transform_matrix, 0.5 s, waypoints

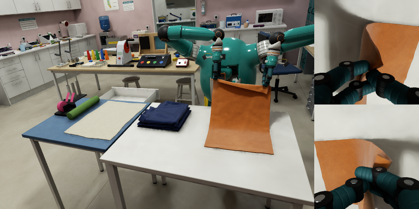R 352 -29 1068, 26 1 -97, -97 1 -26, 0, tips 0 0 143, 12 -5 141, -12 9 146. L 358 231 1040, 28 -13 -95, 96 11 26, 0, tips 0 8 144, 12 -4 146, -12 8 142. Base. Camera 1569 128 1476, -83 -37 -41, -36 93 -10
right matrix: -0.008 -0.965 0.261 0.352 -1.000 0.010 0.008 -0.029 -0.010 -0.261 -0.965 1.068; gripper: 0.000; thumb: 0.000 0.000 0.143; index: 0.012 -0.005 0.141; middle: -0.012 0.009 0.146
left matrix: -0.067 0.958 0.278 0.358 0.985 0.107 -0.134 0.231 -0.158 0.265 -0.951 1.040; gripper: 0.000; thumb: 0.000 0.008 0.144; index: 0.012 -0.004 0.146; middle: -0.012 0.008 0.142
base: 0.000 0.000 0.000

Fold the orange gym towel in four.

right matrix: -0.008 -0.973 0.231 0.341 -1.000 0.009 0.002 -0.029 -0.004 -0.231 -0.973 1.059; thumb: 0.000 0.025 0.124; index: 0.012 -0.018 0.133; middle: -0.012 -0.016 0.133
left matrix: -0.080 0.967 0.242 0.346 0.984 0.116 -0.137 0.231 -0.160 0.227 -0.961 1.030; thumb: 0.000 -0.022 0.124; index: 0.012 0.021 0.131; middle: -0.012 0.022 0.132
